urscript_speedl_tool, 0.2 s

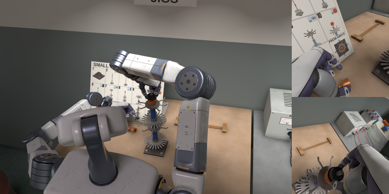R -32 740 931, 0 100 2, 98 0 22, 15, tips 15 25 124, 15 67 125, 6 44 63, -10 42 56, -22 42 51. L -156 1002 1057, 42 82 -39, -68 0 -73, 25, tips 15 -19 124, 15 -75 125, 6 -44 74, -10 -41 66, -21 -39 60. Base. Camera 1075, -5 63 78, 100 8 0

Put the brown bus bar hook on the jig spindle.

speedl(in_tool([-0.002, 0.003, 0.000, -0.03, -0.04, 0.87]), a=5) # right
rq_move(254) # right
set_thumb([0.000, 0.000, 0.000]) # right
set_index([0.000, 0.000, 0.000]) # right
set_middle([0.000, 0.000, 0.000]) # right
set_ring([0.000, 0.000, 0.000]) # right
set_little([0.000, 0.000, 0.000]) # right
speedl(in_tool([0.000, 0.000, 0.000, 0.00, 0.00, 0.00]), a=5) # left
rq_move(187) # left
set_thumb([0.000, 0.000, 0.000]) # left
set_index([0.000, 0.000, 0.000]) # left
set_middle([0.000, 0.000, 0.000]) # left
set_ring([0.000, 0.000, 0.000]) # left
set_little([0.000, 0.000, 0.000]) # left
set_base([0.000, 0.000, 0.00])
